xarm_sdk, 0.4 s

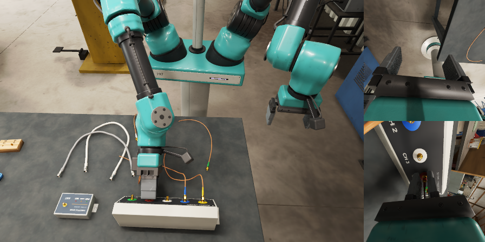R 801 -46 65, 81 9 -58, 58 6 81, 15. L 566 314 149, 0 0 -100, 0 -100 0, 94. Camera 1048 82 633, -67 -10 -74, -14 99 -1
right.set_servo_cartesian([801.0, -45.6, 64.9, 125.4, -0.1, 96.3])
right.set_gripper_position(139)
left.set_servo_cartesian([566.0, 314.3, 149.1, 180.0, 0.0, 0.0])
left.set_gripper_position(850)

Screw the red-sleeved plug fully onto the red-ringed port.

right.set_servo_cartesian([801.1, -46.0, 65.0, 131.0, 28.0, 118.5])
right.set_gripper_position(4)
left.set_servo_cartesian([566.0, 314.4, 149.0, 180.0, 0.0, 0.0])
